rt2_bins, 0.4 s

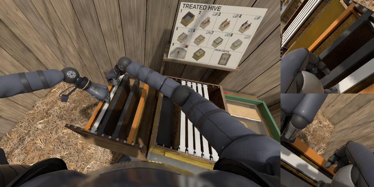R 573 173 292, 14 -4 -99, 28 96 0, 16, tips 15 25 124, 15 68 125, 6 43 74, -10 40 66, -22 39 59. L 435 212 292, 13 -4 -99, 26 96 0, 16, tips 15 -25 124, 15 -68 126, 6 -43 74, -10 -40 66, -22 -39 60. Base. Head 0 54. Camera 123 1 806, 58 0 -81, 0 -100 0

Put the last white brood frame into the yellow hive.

0 129 126 128 128 128 128 213 128 128 128 128 128 128 128 128 128 128 128 128 128 128 128 128 127 129 128 128 128 214 128 128 128 128 128 128 128 128 128 128 128 128 128 128 128 128 128 134 128 128
